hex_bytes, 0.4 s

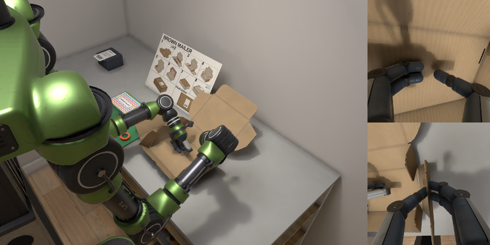R 115 909 777, 15 97 21, 60 8 -80, 0, tips 0 -7 145, 12 7 146, -12 7 146. L 3 1031 916, 20 96 -19, 58 -28 -77, 16, tips 0 17 129, 12 -16 131, -12 -16 131. Base. Camera 1839, 0 68 73, 100 0 0

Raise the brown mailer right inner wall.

7E6920864960802857FFF80071A8988008BB8608008B48677FF8047FF800800800D40800800800800800800800800800800800800
